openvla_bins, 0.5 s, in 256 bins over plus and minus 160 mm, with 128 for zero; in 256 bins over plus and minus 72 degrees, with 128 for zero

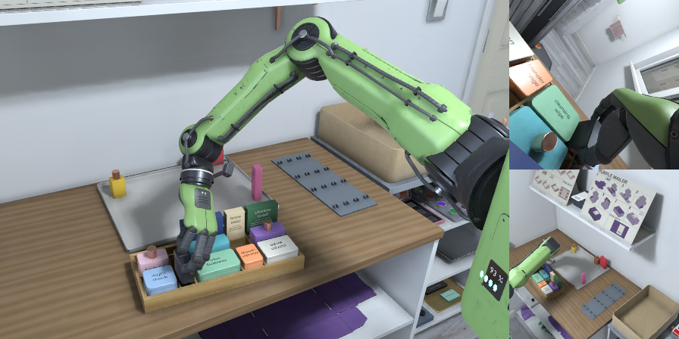R -131 169 893, -42 87 25, 43 43 -79, 50, tips 17 12 125, 20 77 125, 4 77 125, -10 40 66. Base. Camera 662, 2 -88 -48

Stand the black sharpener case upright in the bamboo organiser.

128 128 129 129 128 128 93 128 128 128 128 128 128 128 128 128 128 128 128 128 128 128
